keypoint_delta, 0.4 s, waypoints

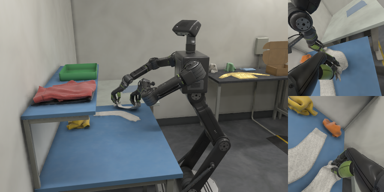R -240 704 1962, -1 100 0, -100 -1 2, 1, tips 15 37 125, 23 52 126, 4 53 126, -13 47 122, -28 49 109. L -61 685 1871, -2 100 2, 67 2 -74, 0, tips 15 -59 116, 26 -56 124, 2 -59 125, -12 -54 122, -27 -55 109. Base. Camera 1574, 0 31 95, 100 1 0

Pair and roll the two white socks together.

R438481428495499502504499497t502519493i498489496m500494497r500500500l500501500 L472500452t506482487i494519491m502512495r500499500l500499500 B500500500
